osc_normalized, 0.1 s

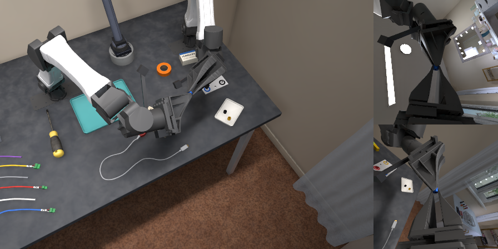R 476 32 1066, 9 97 -23, 53 15 84, 12. L 466 51 1062, 64 -67 38, 73 40 -55, 12. Camera 870 -221 1730, -41 27 -87, 49 87 4

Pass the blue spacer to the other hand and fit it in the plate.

[0.000, 0.000, 0.000, 0.000, 0.000, 0.000, 0.96, 0.000, 0.000, 0.000, 0.000, 0.000, 0.000, 0.29]
